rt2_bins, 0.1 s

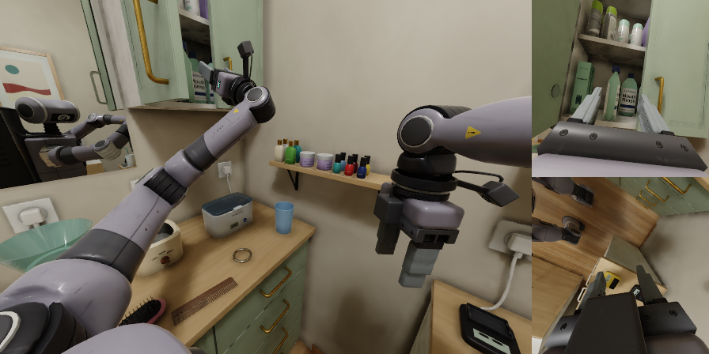R 445 64 252, 0 0 -100, 77 64 0, 56. L 444 552 601, 4 88 47, 100 -4 -2, 64. Head 43 18. Camera 127 64 476, 70 65 -31, 68 -73 0

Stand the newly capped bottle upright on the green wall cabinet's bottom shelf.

1 128 128 128 128 128 128 102 128 128 128 128 128 128 82 128 128
